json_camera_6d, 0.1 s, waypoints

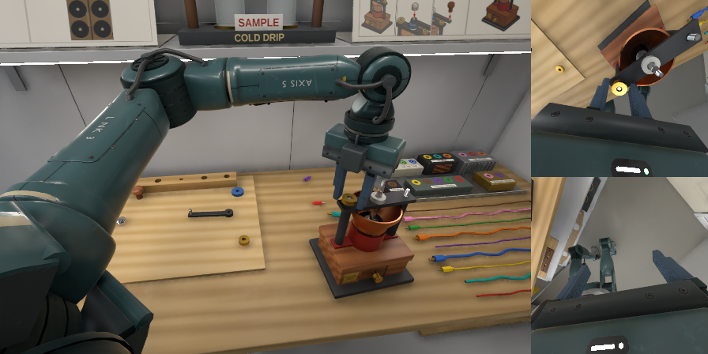R 394 167 67, 0 81 58, 82 33 -46, 110. L 152 35 454, 0 83 56, 78 35 -51, 34. Base. Head 35 35. Camera 1255, 0 -82 -58
{"right": {"position": [0.394, 0.167, 0.067], "rotation": [0.570, -0.477, 0.670, 0.822, 0.330, -0.464], "gripper": 0.110}, "left": {"position": [0.152, 0.035, 0.454], "rotation": [0.621, -0.438, 0.650, 0.783, 0.349, -0.514], "gripper": 0.034}, "base": [0.000, 0.000, 0.000], "head": [0.604, 0.618]}

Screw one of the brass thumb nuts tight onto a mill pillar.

{"right": {"position": [0.394, 0.167, 0.067], "rotation": [0.569, -0.477, 0.670, 0.822, 0.330, -0.464], "gripper": 0.110}, "left": {"position": [0.152, 0.035, 0.455], "rotation": [-0.067, -0.564, 0.823, 0.998, -0.041, 0.054], "gripper": 0.034}, "base": [0.000, 0.000, 0.000], "head": [0.591, 0.614]}
